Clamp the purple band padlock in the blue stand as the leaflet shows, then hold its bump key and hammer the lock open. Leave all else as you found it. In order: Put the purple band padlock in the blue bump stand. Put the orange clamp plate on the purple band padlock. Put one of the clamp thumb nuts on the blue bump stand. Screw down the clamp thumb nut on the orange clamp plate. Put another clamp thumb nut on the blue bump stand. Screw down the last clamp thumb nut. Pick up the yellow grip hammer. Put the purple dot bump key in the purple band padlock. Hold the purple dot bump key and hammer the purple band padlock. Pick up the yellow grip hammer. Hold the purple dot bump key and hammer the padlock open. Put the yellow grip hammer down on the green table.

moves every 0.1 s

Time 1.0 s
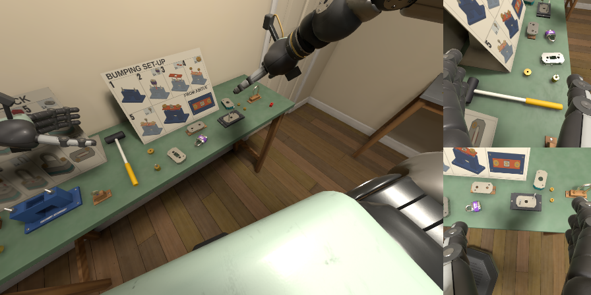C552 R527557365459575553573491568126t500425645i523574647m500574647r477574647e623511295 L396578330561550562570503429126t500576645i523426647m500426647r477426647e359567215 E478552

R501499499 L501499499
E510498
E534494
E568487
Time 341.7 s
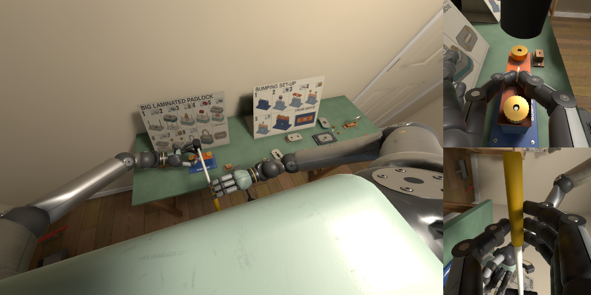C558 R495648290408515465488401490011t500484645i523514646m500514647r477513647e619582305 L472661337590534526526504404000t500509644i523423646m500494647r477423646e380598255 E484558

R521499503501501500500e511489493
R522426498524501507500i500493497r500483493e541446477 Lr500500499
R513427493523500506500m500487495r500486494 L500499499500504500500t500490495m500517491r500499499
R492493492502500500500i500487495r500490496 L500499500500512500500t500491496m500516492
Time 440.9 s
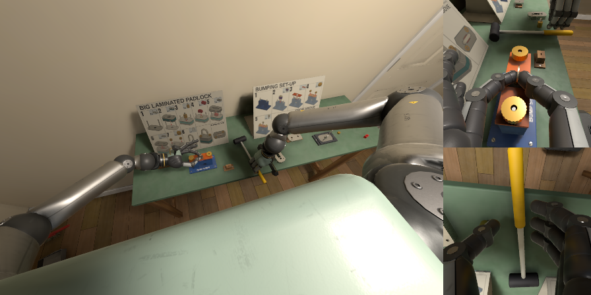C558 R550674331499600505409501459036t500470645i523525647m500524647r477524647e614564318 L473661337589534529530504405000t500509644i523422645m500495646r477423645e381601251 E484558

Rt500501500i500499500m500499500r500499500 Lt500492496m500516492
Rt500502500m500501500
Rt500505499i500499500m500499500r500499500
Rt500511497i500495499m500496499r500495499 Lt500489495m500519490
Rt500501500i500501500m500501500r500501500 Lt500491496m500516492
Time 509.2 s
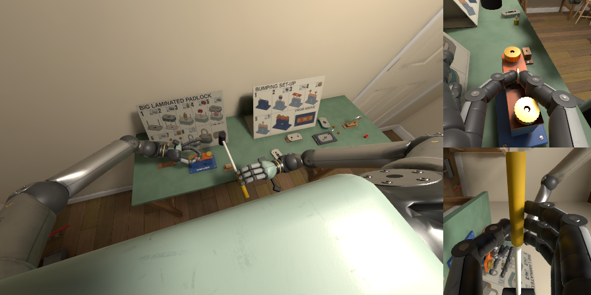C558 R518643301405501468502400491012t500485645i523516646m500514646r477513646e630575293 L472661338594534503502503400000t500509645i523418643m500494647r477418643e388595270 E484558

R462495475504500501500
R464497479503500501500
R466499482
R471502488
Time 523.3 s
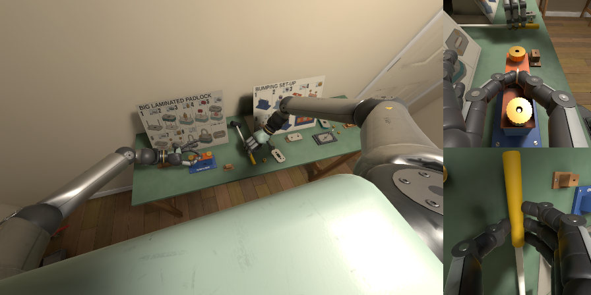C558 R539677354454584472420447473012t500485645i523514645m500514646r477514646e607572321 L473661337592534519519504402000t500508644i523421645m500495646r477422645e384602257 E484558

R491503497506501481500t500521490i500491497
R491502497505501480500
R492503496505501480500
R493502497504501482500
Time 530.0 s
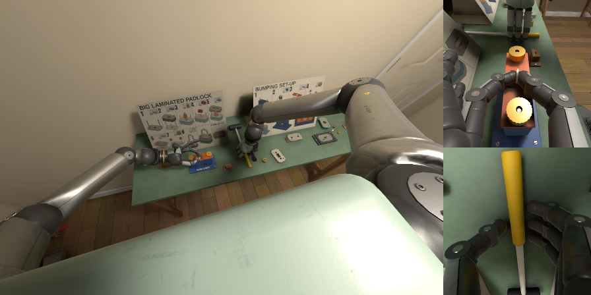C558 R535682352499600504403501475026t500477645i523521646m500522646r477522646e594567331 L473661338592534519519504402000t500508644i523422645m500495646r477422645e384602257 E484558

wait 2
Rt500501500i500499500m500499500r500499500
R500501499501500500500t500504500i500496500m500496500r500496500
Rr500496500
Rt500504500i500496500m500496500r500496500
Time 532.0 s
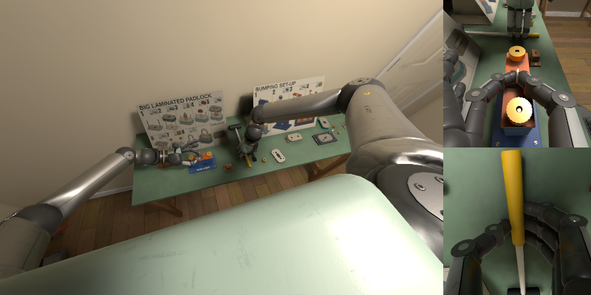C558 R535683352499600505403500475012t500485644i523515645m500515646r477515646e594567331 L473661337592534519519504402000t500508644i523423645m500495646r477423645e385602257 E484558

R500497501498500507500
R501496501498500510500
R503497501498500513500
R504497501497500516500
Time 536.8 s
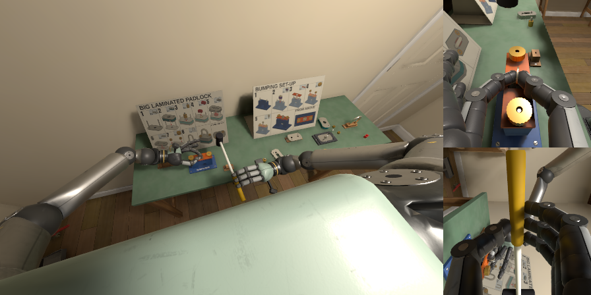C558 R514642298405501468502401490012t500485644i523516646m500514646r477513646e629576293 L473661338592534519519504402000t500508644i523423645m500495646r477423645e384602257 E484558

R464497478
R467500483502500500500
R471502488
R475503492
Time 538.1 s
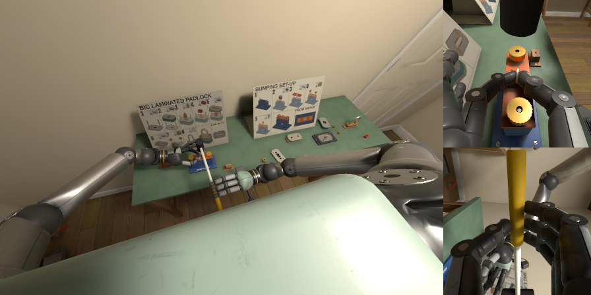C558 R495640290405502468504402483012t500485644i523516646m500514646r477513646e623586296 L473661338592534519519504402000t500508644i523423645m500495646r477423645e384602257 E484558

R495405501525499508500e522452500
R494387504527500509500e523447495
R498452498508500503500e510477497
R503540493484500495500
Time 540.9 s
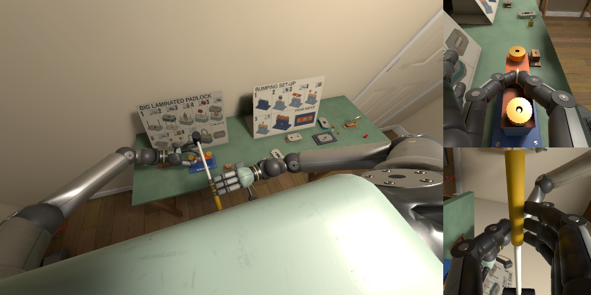C558 R495640290406505467502402481012t500484644i523515646m500514646r477513646e623585298 L473661338592534519519504402000t500508644i523423645m500495646r477423645e384602257 E484558

R500520497
hold
R500499499
hold
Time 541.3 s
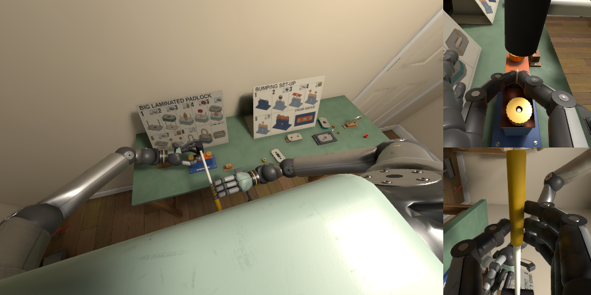C558 R495645290406505467500401487012t500484644i523516646m500514646r477513646e621588298 L473661338592534519519504402000t500508644i523423645m500495646r477423645e384602257 E484558

hold
R499498500
hold
R500499500
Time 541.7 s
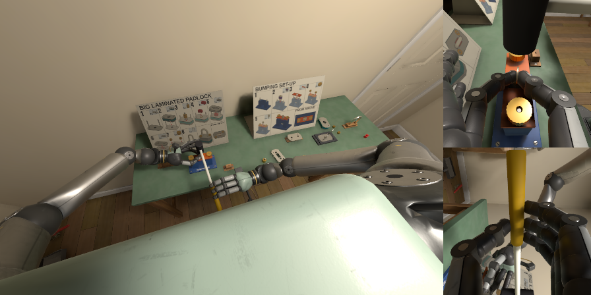C558 R495645290406505467499401487012t500484644i523516646m500514646r477513646e621587298 L473661338592534519519504402000t500508644i523423645m500495646r477423645e384602257 E484558

hold
hold
R499493499503500500500
R499466498511500503500
R498435499521500507500
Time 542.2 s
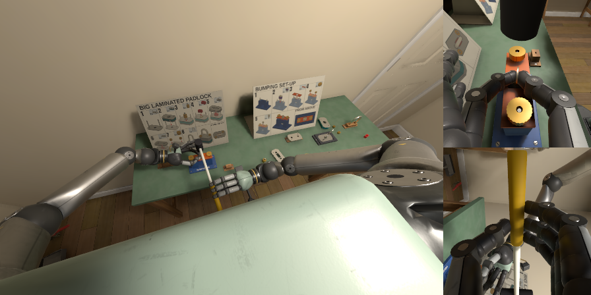C558 R495639290406506468501402480012t500484644i523516646m500514646r477513646e623584297 L473661338592534519519504402000t500508644i523423645m500495646r477423645e384602257 E484558

R495409504530500511500
R493399510534500512500
R493417510527500510500
R495452506515499506500
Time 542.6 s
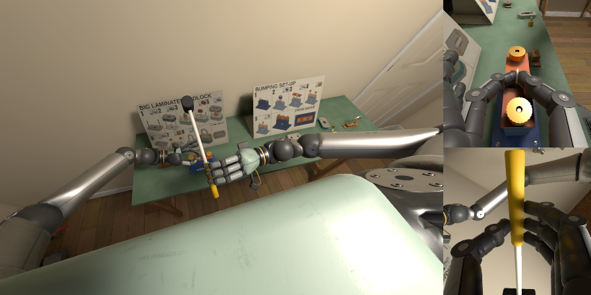C558 R493600294405505470514421441012t500484644i523515646m500514646r477513646e631567295 L473661338592534519519504402000t500508644i523423645m500495646r477423645e384602257 E484558

R500505498499500500500
R505555490483500495500
R506595489469500491500e482541509
R506616491462500488500
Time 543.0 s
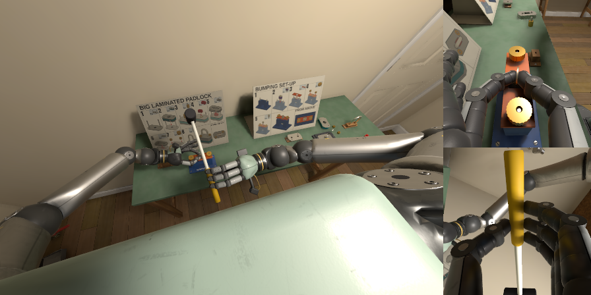C558 R494619292405505469509410458012t500484644i523515646m500514646r477513646e628575297 L473661338592534519519504402000t500508644i523423645m500495646r477423645e384602258 E484558

R504599492468500489500
R502549494484500494500
R500510498i500485493m500489496
hold
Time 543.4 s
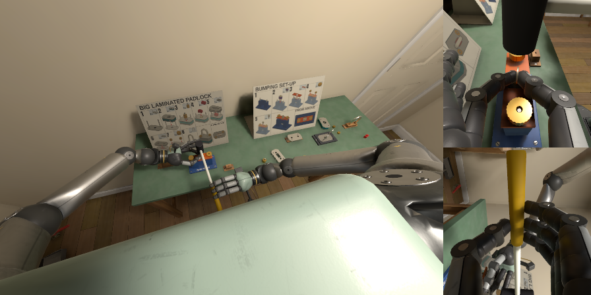C558 R495645290406504467500401487012t500484644i523515646m500514646r477513646e621588297 L473661338592534519519504402000t500508644i523423645m500495646r477423645e384602257 E484558

hold
R500499499501500499500 L499499499500501500500
L499499499500502500500
hold
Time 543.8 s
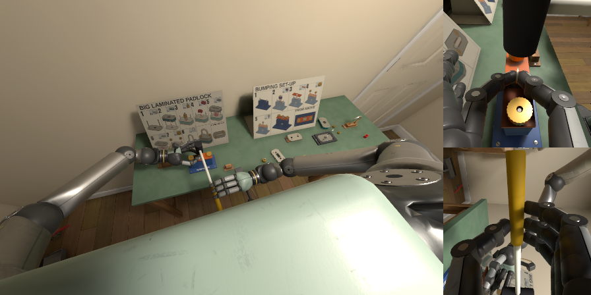C558 R495645290406505467499401487012t500484644i523515646m500514646r477513646e621587297 L473661338592534518518503402000t500508644i523423645m500495646r477423645e385602258 E484558

hold
R503472496510500503500 L499501499500501500500
R504443493519500506500 L499503499500502500500
R491421495526500508500 L499503499
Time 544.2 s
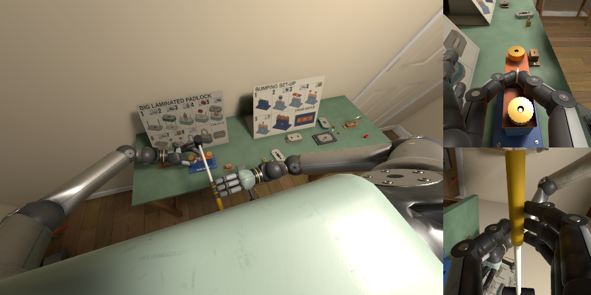C558 R496633289405506468503404474012t500484644i523515645m500514646r477513646e626580296 L473662338593533516516504401000t500508644i523423645m500495646r477423645e385601259 E484558

R478420498527500509500
R484480497507500503500
R498549496484500495500e486525506 Lt500480489m500533478
R510589500471500491500i500489496r500489496e480537505
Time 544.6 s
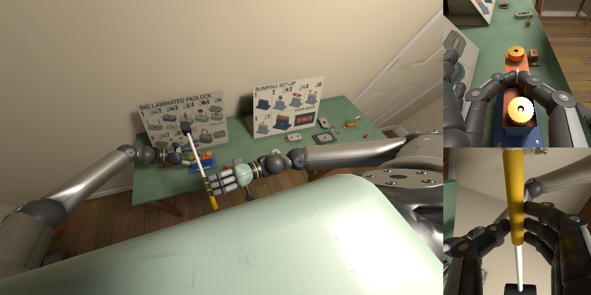C558 R491625288405506469506407464012t500484644i523515645m500514646r477513646e626579298 L473662338593533516516504401000t500508644i523423645m500495646r477423645e386601261 E484558

R516598507468500490500e475542503
R518592509470500490500e474540501
R517522504493500497500
R518442498519500505500r500485494
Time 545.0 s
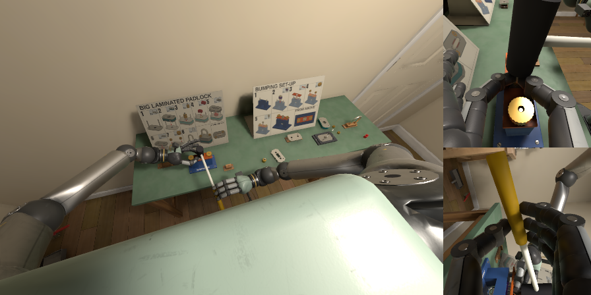C558 R498655291406505466496400497012t500484644i523512645m500514646r477516647e619591297 L473662338593533516516504401000t500508644i523423645m500495646r477423645e385601260 E484558

R515416495527501508500 L499502499500501501500
R499469493510500503500i500487495r500491496 L499501500500506501500
R484523494493500498500 L499500501500510501500
R485530498491500497500 L499499501499508500500
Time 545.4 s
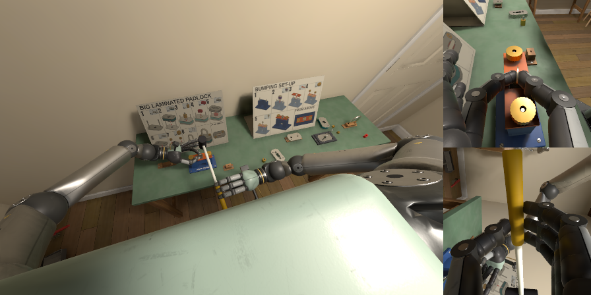C558 R498641289406506468500402481012t500484644i523514645m500514646r477514646e625583297 L472662339594534509508504400000t500508644i523423645m500495646r477423645e387599266 E484558

R494510500497500499500
hold
R500499496
hold
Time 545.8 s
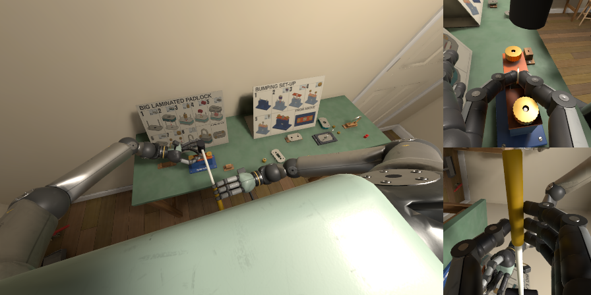C558 R497643288406506467499401485012t500484644i523515645m500514646r477514646e624585296 L472661338594534506505503400000t500508644i523423645m500495646r477423645e388598267 E484558

hold
hold
R499500499
hold
hold
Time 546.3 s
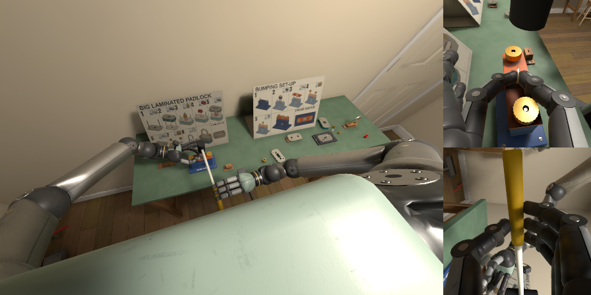C558 R497643288406506468499401485012t500484644i523515645m500514646r477514646e623585296 L472661338594534506505503400000t500508644i523423645m500495646r477423645e388598267 E484558

R500495498501500500500 L499499499500499500500
R499475498506500500500 L500499498500494500500
R496450499513500502500 L500497497501490500500
R485426500522500506500 L499497497501492500500
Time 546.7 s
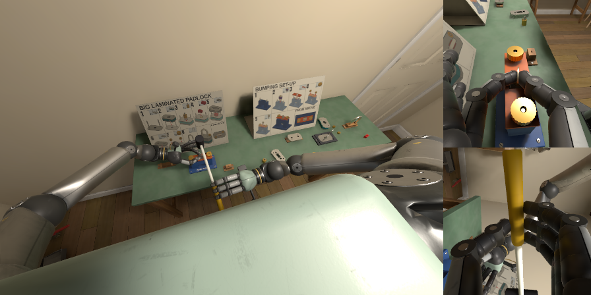C558 R497633288405508468500403476012t500484644i523515645m500514646r477513646e627579295 L473661338593534514513503401000t500508644i523423645m500495646r477423645e386600261 E484558

R475421500526500508500
R483478496508500502500e495500508
R498548494485500495500e486524507
R510589500471500491500i500490496r500487495e480538505
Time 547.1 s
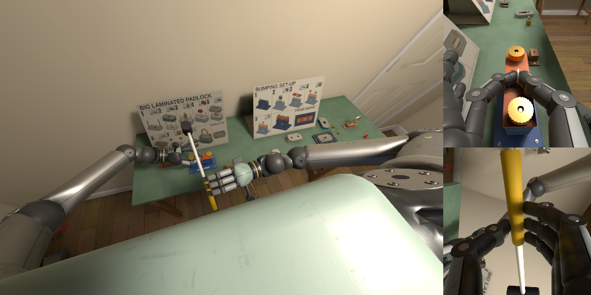C558 R491624288405509469502406466012t500484644i523514645m500514646r477514646e626578297 L473661338592534517516504401000t500508644i523423645m500495646r477423645e385601259 E484558

R517600506467500490500e475543504
R519593509470500490500
R518521504493500497500r500490496
R519442498519501505500i500493498r500483494
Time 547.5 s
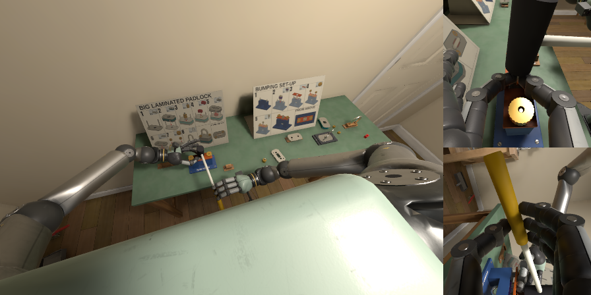C558 R498654290406507466492400500012t500484644i523512644m500514646r477517647e620590297 L473661337593534516516504401000t500508644i523423645m500495646r477423645e385601258 E484558

R516417494527501508500 L499498498500502500500
R499468492511500503500i500488495r500490496 L500499499500507500500
R483525493492500497500 L500500501500510500500
R484530497490500497500 L499501501
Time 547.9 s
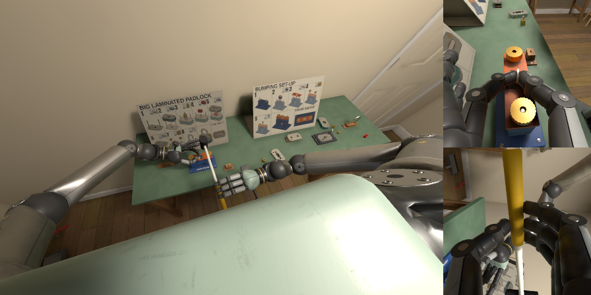C558 R499640289406509468496401485012t500484644i523514645m500514646r477514646e626581296 L472661339594534509508504400000t500508644i523423645m500495646r477423645e387599266 E484558

L499500500500503500500
R499501498 L499500498
hold
R500499499 L499500499500501500500
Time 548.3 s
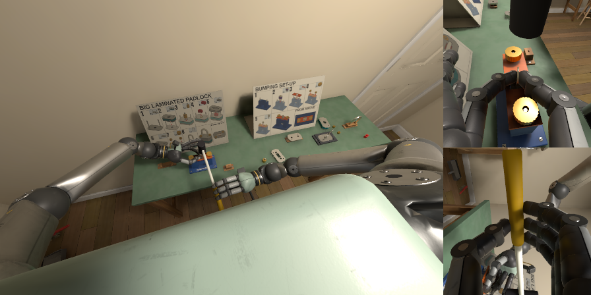C558 R497643289406509468495401488012t500484644i523515645m500514646r477514646e624584296 L473661338594534507505504400000t500508645i523423645m500495646r477423645e388598267 E484558

L500501499499504500500
L499500500500507500500
hold
hold
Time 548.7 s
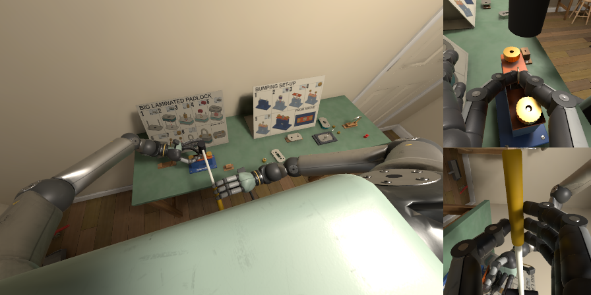C558 R497643289406509468495401488012t500484644i523515645m500514646r477514646e624584296 L473661338594534500499504400000t500509645i523423645m500495646r477423645e390596272 E484558

Lt500478488m500531479
L499500499
L500500499500498500500
L500501497500490500500e488509477
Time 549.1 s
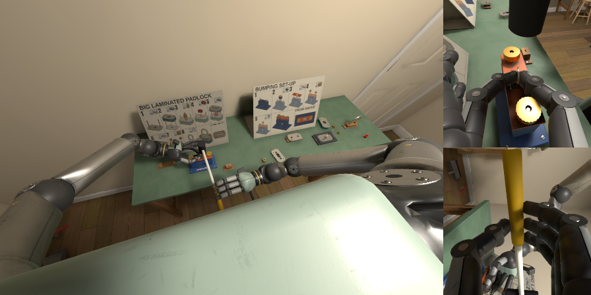C558 R497643289406509468495401488012t500484644i523515645m500514646r477514646e624584296 L473661338594534501500504400000t500509645i523423645m500495646r477423645e390597271 E484558

L500501495500482500500
L499500494500479500500
L499500495500480500500
L499502497500488500500
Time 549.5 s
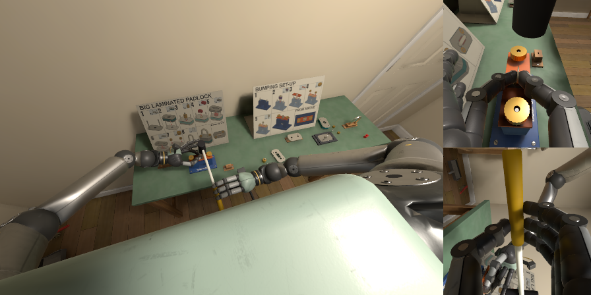C558 R497643289406509468495401488012t500484644i523515645m500514646r477514646e624584296 L473661338590534527527504404000t500508644i523422645m500495646r477423645e383604252 E484558

L499504498
hold
hold
Ri500489497 L499501498
